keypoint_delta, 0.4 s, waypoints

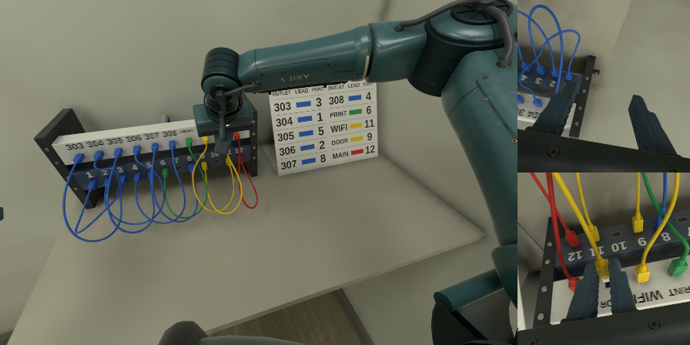R -87 271 458, -15 85 50, -96 0 -30, 13. L -424 246 197, -19 77 61, -96 0 -30, 58. Base. Head -17 39. Camera 445, 0 63 78, 100 0 0

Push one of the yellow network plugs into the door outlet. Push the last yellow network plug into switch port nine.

R496499507494500498506500502 L500500501500500499500500499 B500500500
